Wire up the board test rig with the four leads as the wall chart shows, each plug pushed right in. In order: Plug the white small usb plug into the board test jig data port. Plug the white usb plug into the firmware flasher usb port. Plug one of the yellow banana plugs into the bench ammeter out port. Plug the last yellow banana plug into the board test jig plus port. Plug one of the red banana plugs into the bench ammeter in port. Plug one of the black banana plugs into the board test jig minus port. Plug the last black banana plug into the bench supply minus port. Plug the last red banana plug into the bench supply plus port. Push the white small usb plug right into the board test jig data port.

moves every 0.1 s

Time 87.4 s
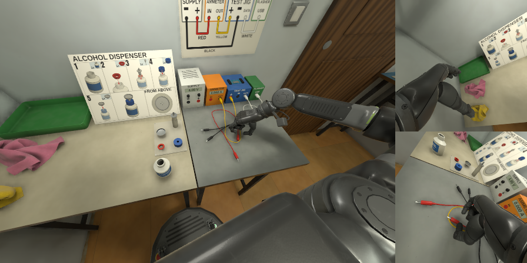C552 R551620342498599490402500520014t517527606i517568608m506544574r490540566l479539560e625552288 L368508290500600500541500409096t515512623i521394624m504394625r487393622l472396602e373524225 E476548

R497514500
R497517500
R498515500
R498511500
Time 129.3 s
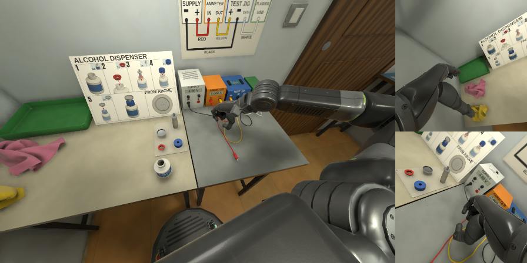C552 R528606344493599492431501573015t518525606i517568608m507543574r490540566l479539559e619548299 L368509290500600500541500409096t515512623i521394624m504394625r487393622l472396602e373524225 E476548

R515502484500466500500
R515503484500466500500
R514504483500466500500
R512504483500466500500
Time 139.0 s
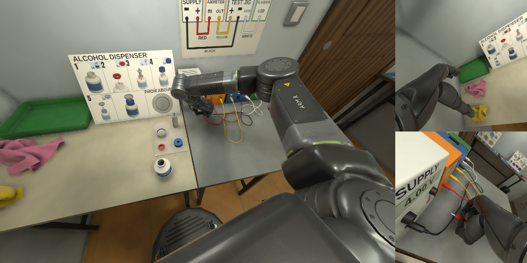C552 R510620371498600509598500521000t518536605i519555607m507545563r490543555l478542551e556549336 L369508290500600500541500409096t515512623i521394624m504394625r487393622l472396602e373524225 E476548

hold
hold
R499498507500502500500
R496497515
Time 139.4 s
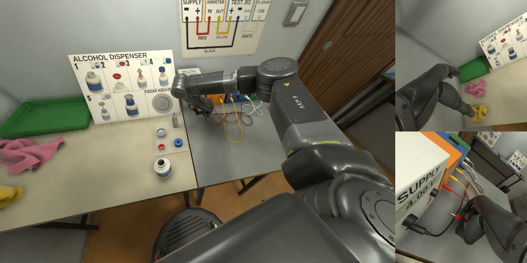C552 R510619373498600509598500520000t518536605i519555607m507545563r490543555l478542551e555549336 L369508290500600500541500409096t515512623i521394624m504394625r487393622l472396602e373524225 E476548

R494498522501503500500
R495498524
R496498522
R497498518
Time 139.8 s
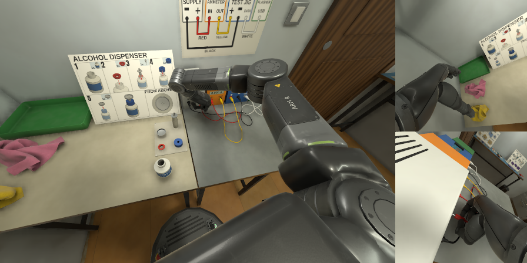C552 R508619381499600510598500518000t518536605i519555607m507545563r490543555l478542551e550550336 L369508290500600500541500409096t515512623i521394624m504394625r487393622l472396602e373524225 E476548

R498499513
R499499509
R500499506
R500499504
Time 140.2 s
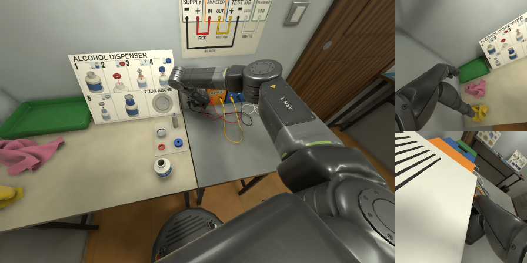C552 R507619385499600510598500518000t518536605i519555607m507545563r490543555l478542551e546551336 L369508290500600500541500409096t515512623i521394624m504394625r487393622l472396602e373524225 E476548

R501499503
R501499502
R501499502
R501499501
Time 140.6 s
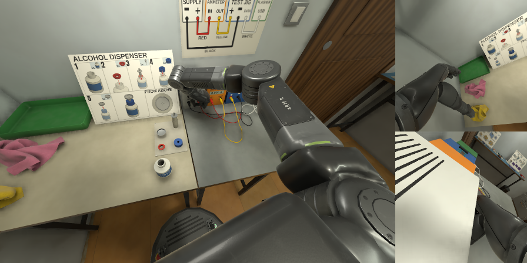C552 R507619386499600510598500518000t518536605i519555607m507545563r490543555l478542551e546551336 L369508290500600500541500409096t515512623i521394624m504394625r487393622l472396602e373524225 E476548

hold
hold
R500499501
R498499503
R497500505
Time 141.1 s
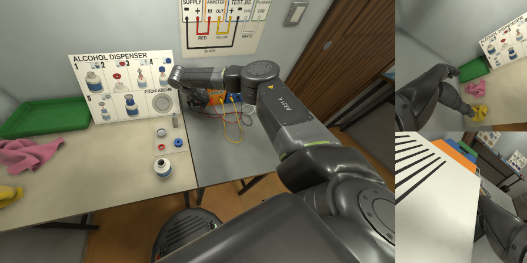C552 R506619387499600510598499518000t517536605i519556607m507545563r490543555l478542551e545551336 L369508290500600500541500409096t515512623i521394624m504394625r487393622l472396602e373524225 E476548

R497500505t504518491i505480484
R497499506
R498499506500500501500
R498499507
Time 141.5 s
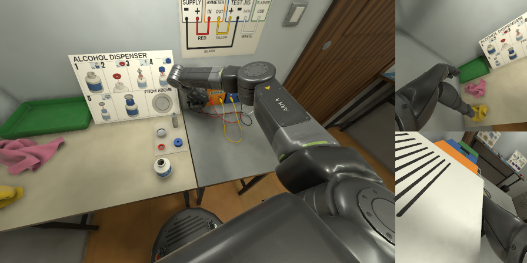C552 R505619389499600510598500517000t517536605i519556607m507545563r490543555l478542551e542552336 L368508290500600500541500409096t515512623i521394624m504394625r487393622l472396602e373524225 E476548

R498499508
hold
hold
hold
R500499501
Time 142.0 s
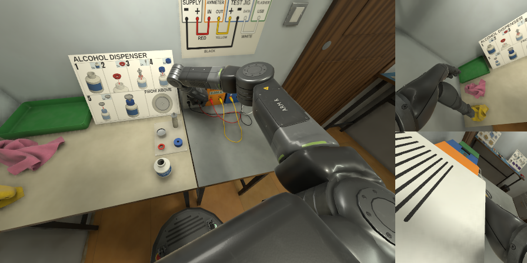C552 R505619390498600510599500517000t517536605i519556607m507545563r490543555l478542551e542552336 L368508290500600500541500409096t515512623i521394624m504394625r487393622l472396602e373524226 E476548

R501499499e500495501
R502499498
R502498498
R502498498
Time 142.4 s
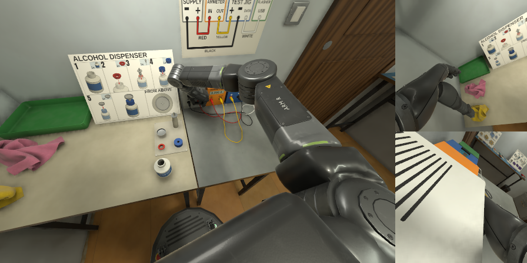C552 R506619389498599510598500518000t518536605i519555607m507545563r490543555l478542551e543551335 L368508290500600500541500409096t515512623i521394624m504394625r487393622l472396602e373524225 E476548

hold
hold
hold
hold
Rt501510496i502489493
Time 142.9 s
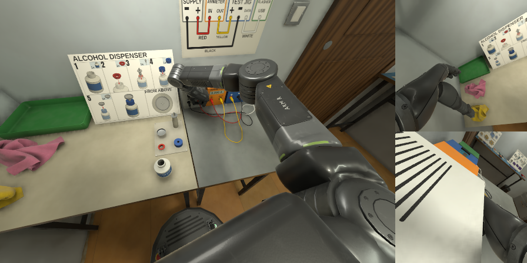C552 R506619389498600510598500518000t518536605i519555607m507545563r490543555l478542551e543551335 L369508290500600500541500409096t515512623i521394624m504394625r487393622l472396602e373524225 E476548

Rt500501500i500499500
Rt500499500i500501500
Rt500498500
Rt500498500i499501499
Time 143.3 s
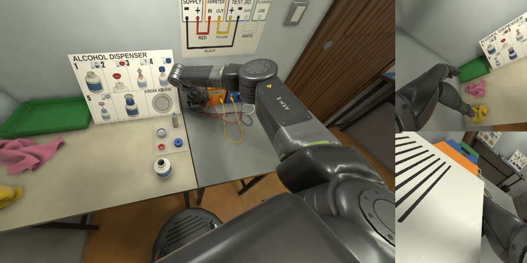C552 R506619389498600510598500518002t518534606i519557608m507545563r490543555l478542551e543550335 L369508290500600500541500409096t515512623i521394624m504394625r487393622l472396602e373524225 E476548

Rt500497499i499502499
Rt499492500i498510500m500499504r500499504l500499503
Rt499494500i498510500m500500506
Rt499498500i499506500m500500506r500498506l501498506
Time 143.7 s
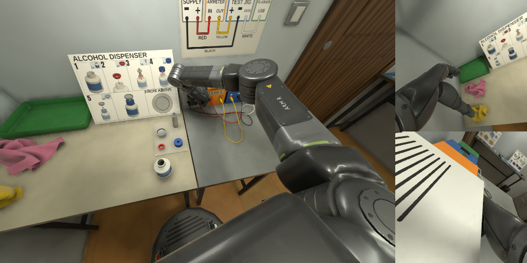C552 R506619389498600510598500518014t517526606i517567608m507544568r490542559l478541553e543551335 L369508290500600500541500409096t515512623i521394624m504394625r487393622l472396602e373524225 E476548

Rt500501500i500501500m500500506r500499504l501499503
Rm500499505r500500504l501498503
R501499500r500500502l501499503
R502495498r500500502
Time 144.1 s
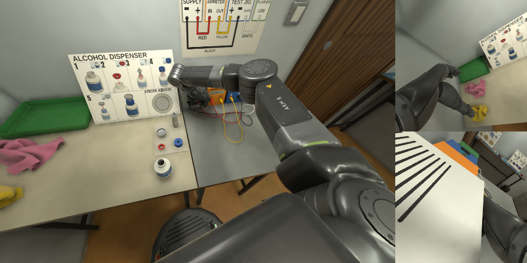C552 R506619389498600510598500517012t517527606i517567608m507543573r490541564l479539558e543551335 L369508290500600500541500409096t515512623i521394624m504394625r487393622l472396602e373524225 E476548

R502488495r500500502
R506476487m499500501l500500501
R511464476500498500500r500499501
R517459469500492500500t499494501i499506500
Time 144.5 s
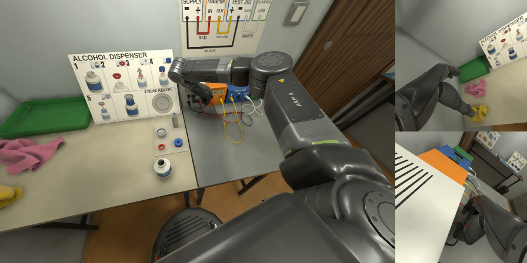C552 R509609382498599510598500519012t517527606i517567608m506543574r490540566l479539559e549546335 L369508290500600500541500409096t515512623i521394624m504394625r487393622l472396602e374524225 E476548

R520461470501482500500t499490502i499509500
R522466473501474501500t499491501e551476491
R523468477501470501500t499496500e555476486
R526468479501469501500
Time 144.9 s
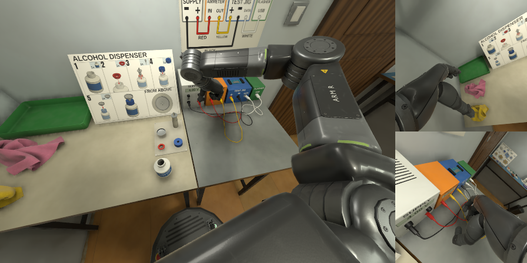C552 R516596373493599511586500552026t516518607i516576608m506543574r490540566l479539559e569536332 L369508290500600500541500409096t515512623i521394624m504394625r487393622l472396602e373524225 E476548

R528468481501469501500t500500499
R530469482501470501500
R532468485501470501500
R534468487501470501500
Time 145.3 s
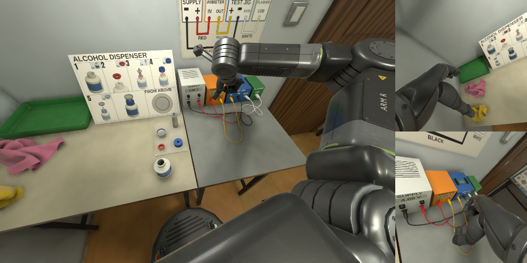C552 R528583366488599509558500582026t516518606i516576608m506543574r490540566l479539559e592533322 L368508290500600500541500409096t515512623i521394624m504394625r487393622l472396602e373524225 E476548

R536469489501470501500
R537471491500470502500
R538472493500470502500
R539473494500470502500
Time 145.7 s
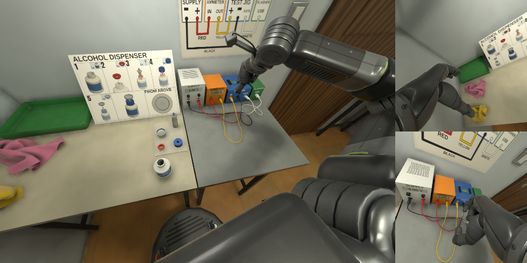C552 R542572363483599503520500598026t516518606i516576608m506543574r490540566l479539559e613540306 L368508290500600500541500409096t515512623i521394624m504394625r487393622l472396602e373524225 E476548

R540475494500470501500
R540478493500471502500
R540482492501472502500
R537486491501478501500
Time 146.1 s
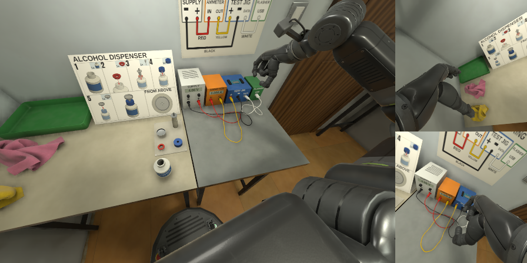C552 R557564360481598497482500598026t516518606i516576608m506543574r490540566l479539559e624549291 L368508290500600500541500409096t515512623i521394624m504394625r487393622l472396602e373524225 E476548

R529492490500488500500
R518496492
R508499496499499500500
hold
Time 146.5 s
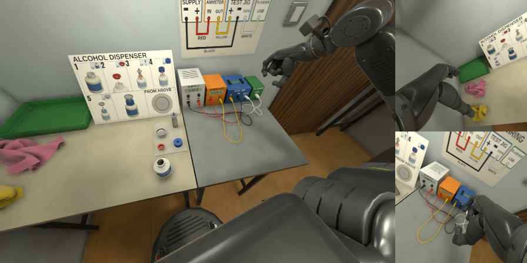C552 R564563358480598495476500597026t516518606i516576608m506543574r490540566l479539559e626553285 L368508290500600500541500409096t515512623i521394624m504394625r487393622l472396602e373524225 E476548

hold
hold
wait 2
R498499500
hold
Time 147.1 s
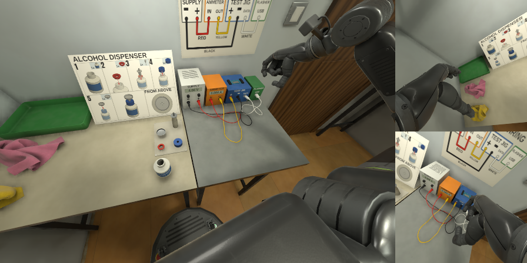C552 R564563358481598495476500597026t516518606i516576608m506543574r490540566l479539559e626552286 L368508290500600500541500409096t515512623i521394624m504394625r487393622l472396602e373524225 E476548

hold
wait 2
Rt500498504i499503506
Rt502491512i498512514
Rt502481516i499523515
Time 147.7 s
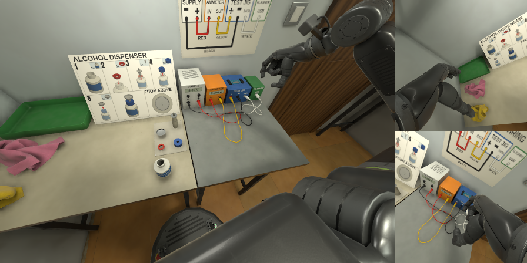C552 R563563358481598495476500597037t518512615i514586619m506543574r490540566l479539559e626552286 L368508290500600500541500409096t515512623i521394624m504394625r487393622l472396602e373524225 E476548

Rt496474511i500524508
Rt498480505i501514502
Rt500491500i501505499
Rt500497500
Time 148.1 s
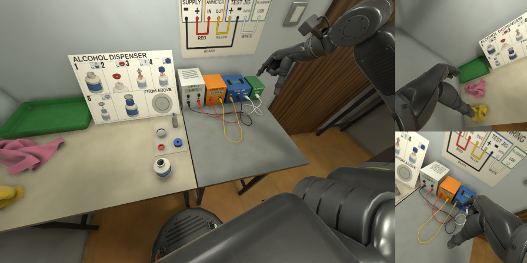C552 R564563358481598495476500597070t516489623i515605624m506543574r490540566l479539559e626552286 L368508290500600500541500409096t515512623i521394624m504394625r487393622l472396602e373524225 E476548

hold
hold
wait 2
R502501507500501500500t500508501i499488502
R504504516501503500500t500514501i499482502
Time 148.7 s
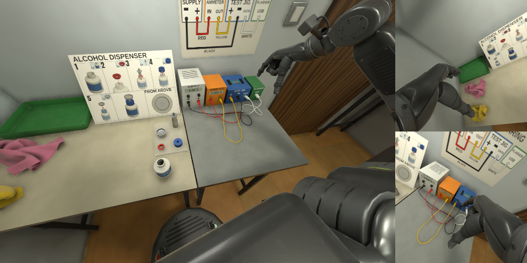C552 R564563360481598495476500597063t515492623i515598625m506543574r490540566l479539559e626552286 L368508290500600500541500409096t515512623i521394624m504394625r487393622l472396602e373524225 E476548

R507511528500511500500t500514501i500483501
R509519535500519500500i500487500
R510526539500525500500i500488500
R510530539501528500500t500502498i500487500
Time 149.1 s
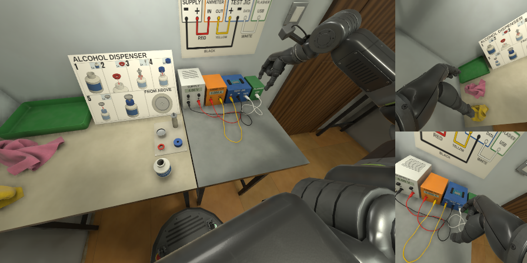C552 R567570371480598499497501600042t515504625i515581625m506543574r490540566l479539559e624550290 L368508290500600500541500409096t515512623i521394624m504394625r487393622l472396602e373524225 E476548

R510532538501529499500t500508500i500488500
R510534537501529499500t500512500i500495500
R509535536501529500500t500512500i500495500
R508535534501530500500t500510500e483489526 Le500501500
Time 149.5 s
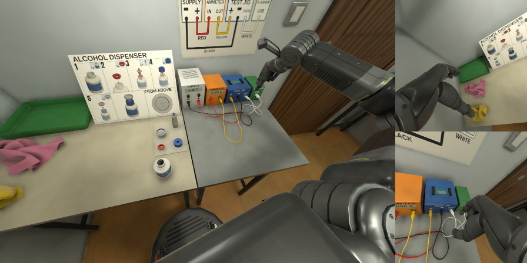C552 R571585388481598507539501592025t515517624i515571625m506543574r490540566l479539559e620547298 L368508290500600500541500409096t515512623i521394624m504394625r487393622l472396602e373524225 E476548

R507532530501530500500t500510500e479488527
R507528527501531499500t500508499i501489498m500501499r500500499l500501499
R506527521501531499500t500501500i500499500m500501500r500500501l500501500
R504524517501532499500t500501500i500499500
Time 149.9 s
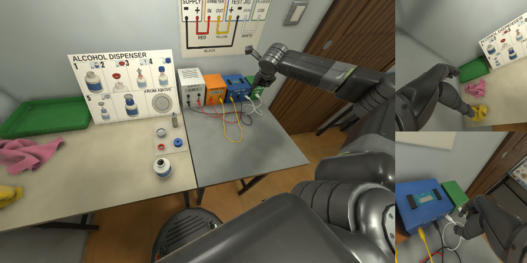C552 R574596397486598514569500572014t515525624i516564625m506544573r490540565l478539559e611543309 L368508290500600500541500409096t515512623i521394624m504394625r487393622l472396602e373524225 E476548

R503519512501531500500i499504501r500500501l500500501
R501515509501529500500
R500513505500521500500t500501500
R500512502500513499500
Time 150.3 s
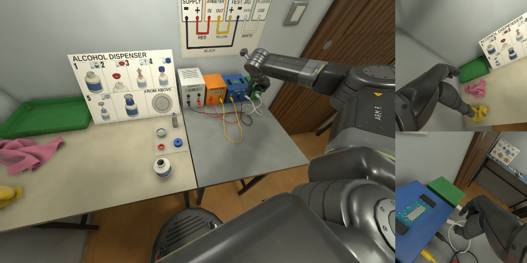C552 R575604402492598518592500540015t515525624i515568626m506544574r490540566l478539560e601543318 L369508290500600500541500409096t515512623i521394624m504394625r487393622l472396602e373524225 E476548

R501507499
hold
hold
R500499499
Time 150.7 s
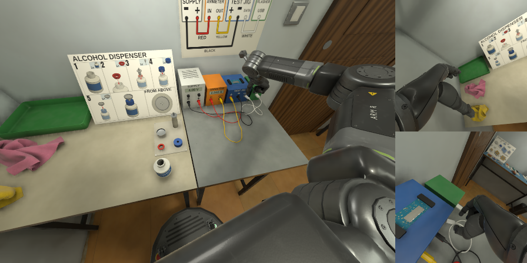C552 R575605402493598519593499537015t515525624i515568626m506544574r490540566l478539560e599544319 L369508290500600500541500409096t515512623i521394624m504394625r487393622l472396602e373524225 E476548

hold
hold
R499507502500498501500e497500503
R498515505499497501500e496500502
R498520505499497501500
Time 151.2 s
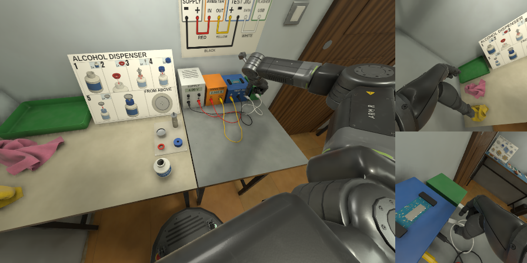C552 R575608403492598518592500539015t515525624i515568626m506544574r490540566l478539560e598544320 L368508290500600500541500409096t515512623i521394624m504394625r487393622l472396602e373524225 E476548

R499519503
R500516501
R500510500501500500500
R500504499
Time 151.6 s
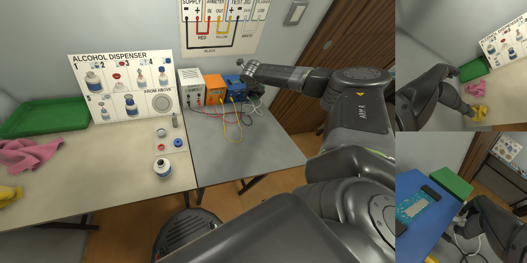C552 R574615404491598518591501540015t515525624i515568626m506544574r490540566l478539560e597546321 L369508290500600500541500409096t515512623i521394624m504394625r487393622l472396602e373524225 E476548

hold
hold
Rt500503500i500496500
Rt500505500i500494500
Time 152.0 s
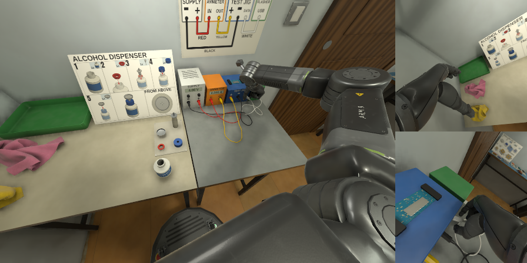C552 R574615404492598518591500541013t515527624i515566626m506544574r490540566l478539560e597547321 L369508290500600500541500409096t515512623i521394624m504394625r487393622l472396602e373524225 E476548

Rt500505500i500494500
Rt500504500i501494500
Rt500504500i501494500
Rt500504500i501493500
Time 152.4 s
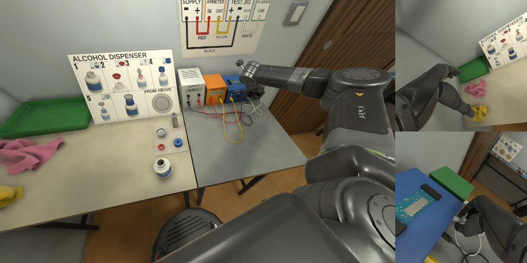C552 R574615404492598518591500540004t515532624i516559626m506544574r490540566l478539560e597546321 L368508290500600500541500409096t515512623i521394624m504394625r487393622l472396602e373524225 E476548

Rt500504500i500499499
Rt500502500
Rt500508497i501489496m500500499r500500499l501500499
Rt501515494i503480493m500500497r500500497l501500497
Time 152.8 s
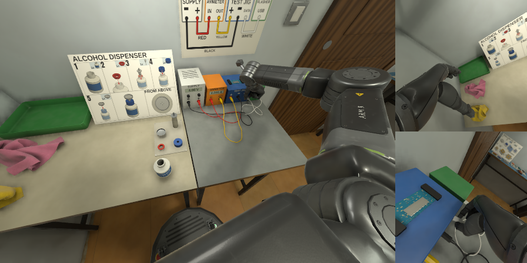C552 R574615404492598518591500540001t515534624i516557625m506544573r490540566l479539559e597546321 L368508290500600500541500409096t515512623i521394624m504394625r487393622l472396602e373524225 E476548

Rt502521491i504475490
Rt502522492m500500497r500500497l501500497
Rm500500497r500500497
Rm501500497r500500497l500500498
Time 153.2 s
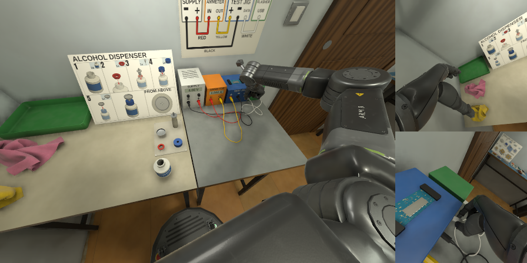C552 R574615404492598518591500540000t515535624i518556626m506544570r490540562l479539556e597547321 L369508290500600500541500409096t515512623i521394624m504394625r487393622l472396602e373524225 E476548

Rt502521492i502477489m501500497r500500497l500500498
hold
Rt503521492m500500497r500501497l500501498
hold
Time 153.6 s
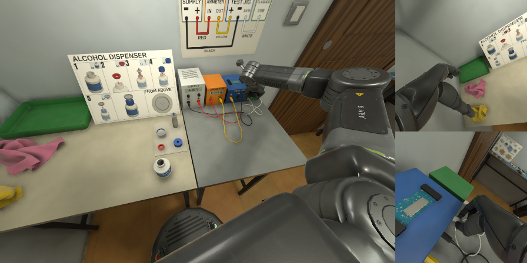C552 R574615404492598518591500540000t515535624i516556626m507544566r490540559l479540553e597546321 L368508290500600500541500409096t515512623i521394624m504394625r487393622l472396602e373524225 E476548

Ri504477490m500500497r500501498l500501498
hold
hold
Rm500501499r500501499l500501499
hold
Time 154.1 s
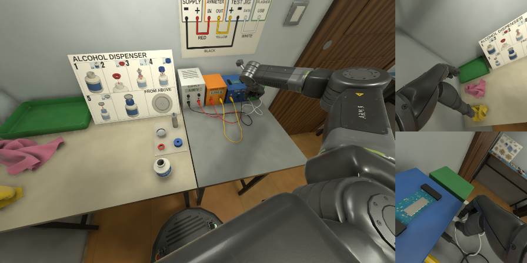C552 R574615404492598518591500541000t515535624i516556626m507545563r490541557l478542551e597547321 L368508290500600500541500409096t515512623i521394624m504394625r487393622l472396602e373524225 E476548

hold
Rr499502499
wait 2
R499498499500505500500t504529487i506470484
R498498498500511500500t505531485i507468482
R497498499500515500500
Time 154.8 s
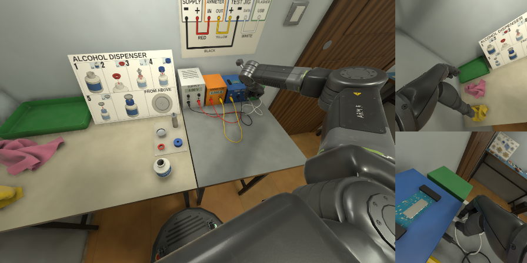C552 R574615404493598519594500535000t515535624i516556626m507545563r490543556l478542551e595547322 L368508290500600500541500409096t515512623i521394624m504394625r487393622l472396602e373524225 E476548

R497498499500514500500
R497498500500509500500
R498498501
R499499503
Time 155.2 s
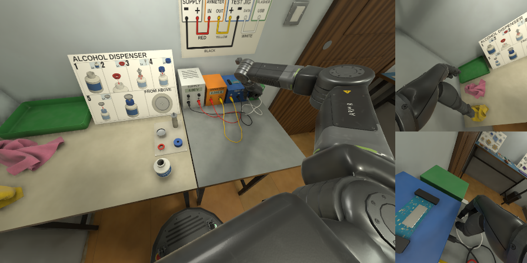C552 R573615404495598519598500522000t514536624i516556626m507545563r490543556l478542551e591547325 L368508290500600500541500409096t515512623i521394624m504394625r487393622l472396602e373524225 E476548

R499499504
hold
R498498504
hold
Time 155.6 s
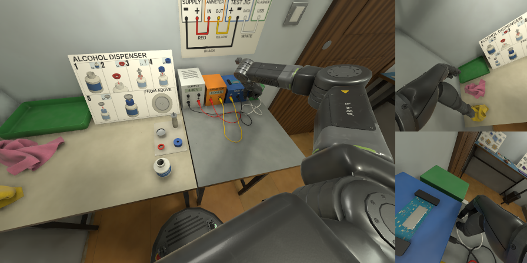C552 R573615405496598519598500521000t513536623i516556626m507545563r490543556l478542551e590547326 L368508290500600500541500409096t515512623i521394624m504394625r487393622l472396602e373524225 E476548

hold
hold
R495498503501499500500
R493498503t510530485
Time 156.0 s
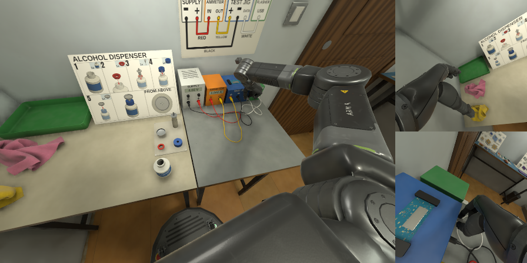C552 R573615405496598519598500521000t512536623i516556626m507545563r490543556l478542551e590547326 L368508290500600500541500409096t515512623i521394624m504394625r487393622l472396602e373524225 E476548

R492499503
R492499503
R492498504t510528487
R492498506
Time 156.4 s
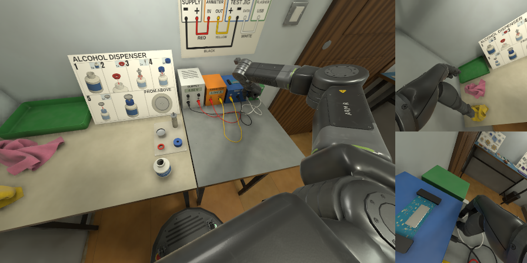C552 R572615405496598519598500521000t513538623i516557626m507545563r490543556l478542551e589547326 L368508290500600500541500409096t515512623i521394624m504394625r487393622l472396602e373524226 E476548

hold
R493498507
hold
hold
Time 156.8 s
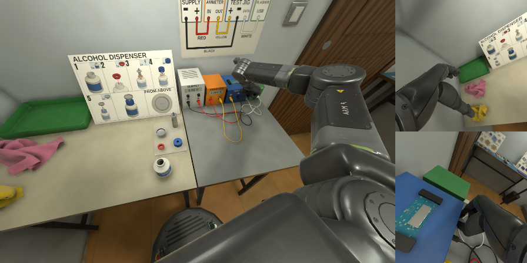C552 R572615406496598519598500521000t513538623i516557626m507545563r490543556l478542551e588548327 L368507290500600500541500409096t515512623i521394624m504394625r487393622l472396602e373524226 E476548

hold
R494497505502498501500
hold
R495497504502498501500
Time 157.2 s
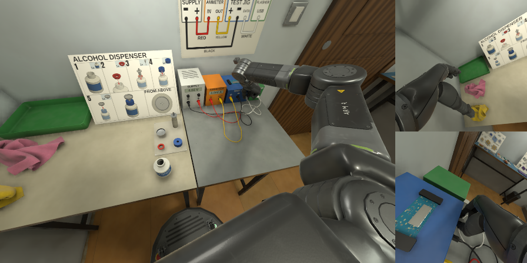C552 R572615406496598519598500521000t513538623i516558626m507545563r490543556l478542551e589548327 L368507290500600500541500409096t515512623i521394624m504394625r487393622l472396602e373524226 E476548

R496497503
R497498502t511528487
hold
hold
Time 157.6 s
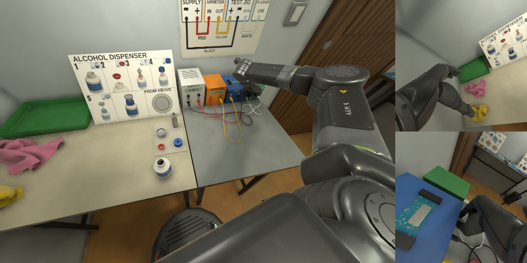C552 R572615406496598520598500522000t514537623i516557626m507545563r490543556l478542551e590548326 L368508290500600500541500409096t515512623i521394624m504394625r487393622l472396602e373524226 E476548

hold
R498498501
R499498500501499501500
R500498499
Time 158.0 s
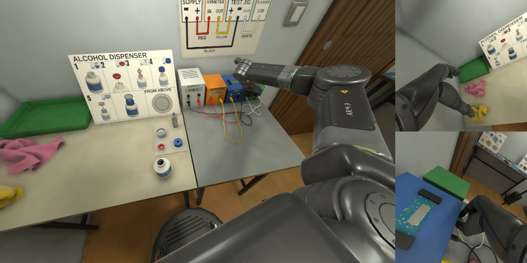C552 R572615405496598520597500522000t515537623i516557626m507545563r490543556l478542551e591547325 L368508290500600500541500409096t515512623i521394624m504394625r487393622l472396602e373524225 E476548

R501498499
hold
R500498499
hold
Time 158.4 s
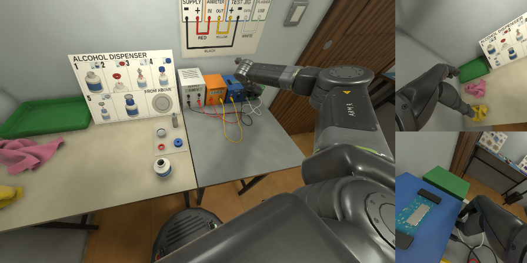C552 R573615405495598520597500523000t516536623i516557626m507545563r490543556l478542551e592547325 L368508290500600500541500409096t515512623i521394624m504394625r487393622l472396602e373524225 E476548

hold
R501498499
R501498498
R502498498
R502499497
